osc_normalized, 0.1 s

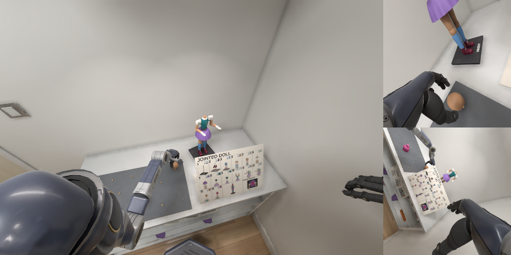R 358 -364 493, 30 -17 -94, 51 86 0, 96, tips 15 -12 123, 21 106 124, 4 106 125, -13 107 122, -28 104 102. L 520 314 84, 0 0 -100, -100 -7 0, 62, tips 15 -8 125, 24 -85 126, 6 -85 126, -10 -40 66, -22 -40 59. Base. Camera 110 29 849, 69 27 -68, 36 -93 0

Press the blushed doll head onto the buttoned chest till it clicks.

[0.000, 0.000, 0.000, 0.000, 0.000, 0.000, -1.00, 0.000, 0.000, 0.000, 0.000, 0.000, 0.000, 0.000, 0.000, 0.000, 0.000, 0.000, 0.000, 0.000, 0.000, 0.000, -0.001, -0.001, -0.026, 0.000, 0.000, 0.000, -0.30, 0.000, 0.000, 0.000, 0.000, 0.000, 0.000, 0.000, 0.000, 0.000, 0.000, 0.000, 0.000, 0.000, 0.000, 0.000, 0.000, 0.000, 0.000]
